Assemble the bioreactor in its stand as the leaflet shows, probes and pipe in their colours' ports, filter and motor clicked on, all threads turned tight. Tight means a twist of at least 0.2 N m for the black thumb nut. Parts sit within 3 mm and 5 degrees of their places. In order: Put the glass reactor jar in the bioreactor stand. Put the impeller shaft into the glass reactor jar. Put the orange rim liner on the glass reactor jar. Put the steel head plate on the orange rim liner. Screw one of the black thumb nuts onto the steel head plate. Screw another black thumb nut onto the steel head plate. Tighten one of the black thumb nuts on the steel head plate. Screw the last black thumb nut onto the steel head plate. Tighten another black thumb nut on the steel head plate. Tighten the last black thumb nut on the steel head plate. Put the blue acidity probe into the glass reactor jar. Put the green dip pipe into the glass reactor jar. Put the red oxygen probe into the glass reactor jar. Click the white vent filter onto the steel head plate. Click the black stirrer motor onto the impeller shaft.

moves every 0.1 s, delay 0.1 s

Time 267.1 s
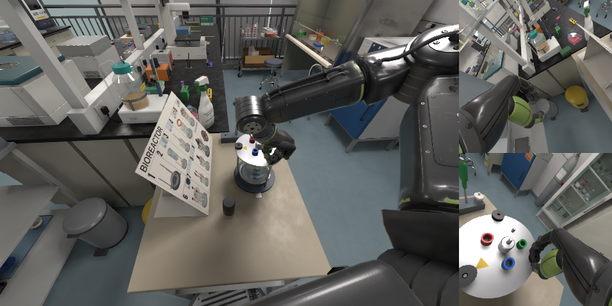C546 R536600341501600501593499537016t507531623i524560625m507565626r490543556l478542551e581523316 L383539301500600500526500403032t515477624i521429625m504430625r488429621l473428609e369547231 E485546

hold
Rt516534484
hold
R502498497500503501500
R502498497500513501500t517534484i496483493e493499502
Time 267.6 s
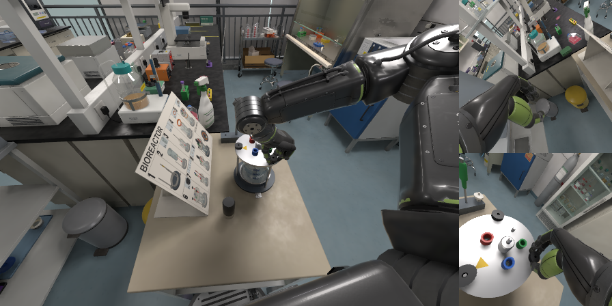C546 R536600341501600501593499538016t509532623i525561625m504565626r490543556l478542551e581523316 L383539301500600500526500403032t515477624i521429625m504430625r488429621l473428609e369547231 E485546

R502498497500523500500
R502498498499518500500i495480492m501481491
hold
Rt517534483i495477490m501487493
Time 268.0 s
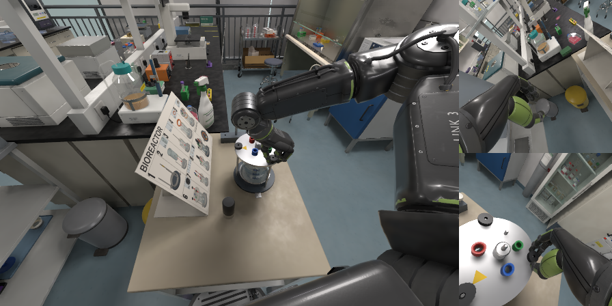C546 R536600340501600500599500516014t511532623i526563626m504558624r490543556l478542551e578523318 L383539301500600500526500403032t515477624i521429625m504430625r488429621l473428609e369547232 E485546

hold
Ri493476490m501490495
hold
Rt512526489i495480492m500493496
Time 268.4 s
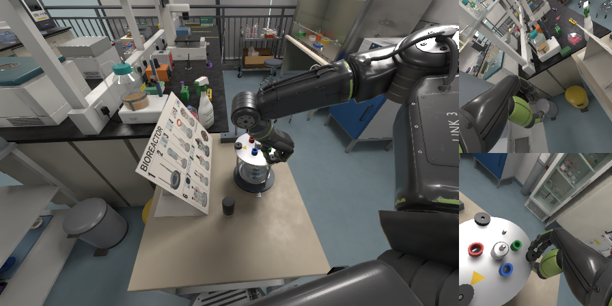C546 R536600340501600499599499515014t513532623i522565626m506557623r490543556l478542551e578523318 L382539301500600500526500403032t515477624i521429625m504430625r488429621l473428609e369547232 E485546

R500498504t504509498i505490498m499498499
Rt499499500i508499500m499502500
Rt499497500i503502500m500505501
Rt500496499i502504499m500506500
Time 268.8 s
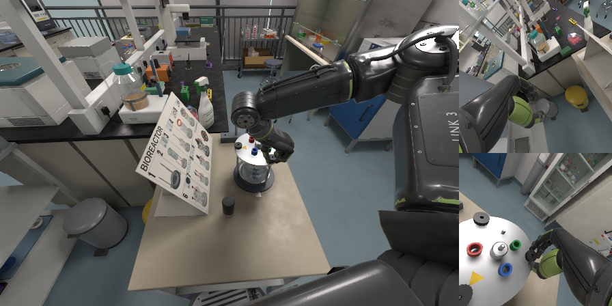C546 R536600340501600499599500515016t512530624i527566626m505558623r490543556l478542551e577523318 L382539302500600500526500403032t515477624i521429625m504430625r488429621l473428609e369547233 E485546

Rt502490500i500509499m501513501r500498504l501498502
Rt503490501i498507500m501515502r500499503l500499503
Rt502494501i497503500m502512502r500498507l500498505
Rt501499501m501503501r500500504
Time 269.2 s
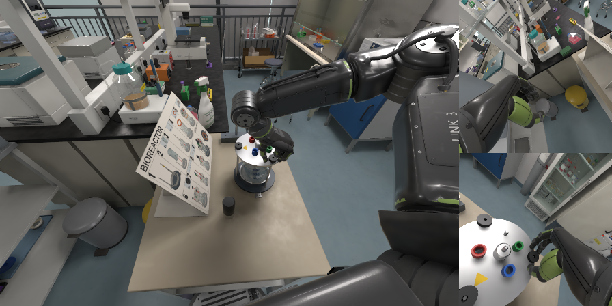C546 R536600341500600500599500515038t514521624i526574626m506573625r490542559l478540554e578523317 L382539301500600500526500403032t515477624i521429625m504430625r488429621l473428609e369547232 E485546

Rt501501500m500498500r500500504
Ri499499500r500500502l501500502
Rm500498500r500500502
Rr500500502l500500502
